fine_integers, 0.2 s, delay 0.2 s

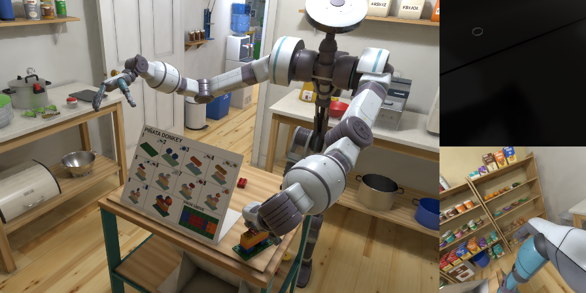R 677 -692 1146, 52 62 -59, 76 -65 0, 119, tips 21 -14 152, 30 130 154, 6 130 155. L 822 70 942, -33 11 -94, 35 94 -1, 27, tips 24 -25 133, 25 -90 133, 8 -54 93. Base. Camera 1573 312 1628, -78 -43 -45, -51 86 6
67738,-69197,114633,-22725,-10567,-11553,11900,2134,-1360,15191,2992,12960,15360,577,13028,15451,82220,7009,94227,-4912,-27409,-762,2662,2425,-2490,13277,2543,-8956,13286,847,-5427,9254,0,0,0

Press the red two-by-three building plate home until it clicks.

68032,-69192,114527,-22730,-10561,-11530,11900,2125,-1353,15192,2996,12954,15362,572,13023,15453,82294,7199,94155,-4866,-27411,-957,2838,2413,-2489,13282,2322,-9313,13729,849,-5428,9267,2,7,1
